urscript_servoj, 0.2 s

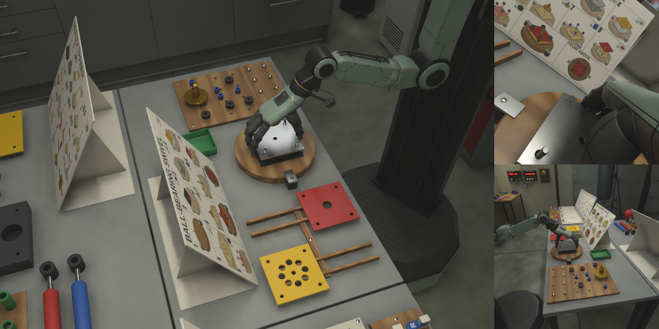R joints 33 -4 115 4 -73 -3, 488 -228 45, 3 2 -100, 87 -50 2, 115, tips 20 -13 147, 27 132 145, 6 129 147, -16 130 144. Torso joints 710. Base. Camera 1275 382 1071, -49 -45 -75, -67 75 -2
servoj([0.5844, -0.0719, 2.0117, 0.0679, -1.2784, -0.0529])
rq_move(0)
set_thumb([0.020, -0.013, 0.147])
set_index([0.027, 0.132, 0.145])
set_middle([0.006, 0.129, 0.147])
set_ring([-0.016, 0.130, 0.144])
set_torso([0.710])
set_base([0.000, 0.000, 0.0000])

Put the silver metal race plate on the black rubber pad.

servoj([0.5825, -0.0747, 2.0049, 0.0639, -1.2666, -0.0507])
rq_move(14)
set_thumb([0.019, 0.018, 0.150])
set_index([0.027, 0.109, 0.151])
set_middle([0.006, 0.121, 0.148])
set_ring([-0.015, 0.122, 0.146])
set_base([0.000, 0.000, 0.0004])
